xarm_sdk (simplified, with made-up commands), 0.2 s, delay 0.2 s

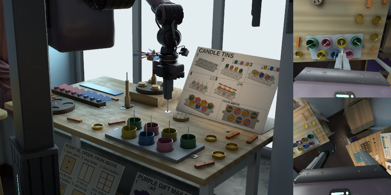R 393 -473 494, 0 0 -100, 0 -100 0, 110. L 367 -20 186, 0 0 -100, 22 -97 0, 2. Base. Camera -408 -1301 665, 45 84 -31, 88 -47 0
right.set_servo_cartesian([392.8, -473.5, 494.2, -179.9, 0.1, 0.0])
right.set_gripper_position(850)
left.set_servo_cartesian([367.4, -20.5, 186.2, -179.9, 0.1, 12.9])
left.set_gripper_position(14)
base.move(0.0, 0.0, 0.0)

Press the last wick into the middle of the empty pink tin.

right.set_servo_cartesian([392.7, -473.5, 494.2, -179.9, 0.2, 0.0])
left.set_servo_cartesian([328.2, -74.3, 132.4, -180.3, 0.0, 12.9])
left.set_gripper_position(0)
base.move(0.0, 0.1, 0.0)
